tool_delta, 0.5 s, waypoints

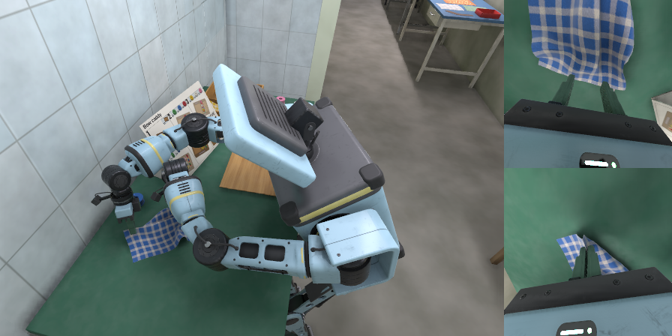R -388 860 591, 9 96 -27, -29 28 91, 2. L -226 863 680, 0 100 -1, -40 1 92, 49. Base. Camera 912, 2 68 73, 100 -3 0

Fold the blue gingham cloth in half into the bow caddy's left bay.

R500500499504501500498 L516503522500500498500 B500500500
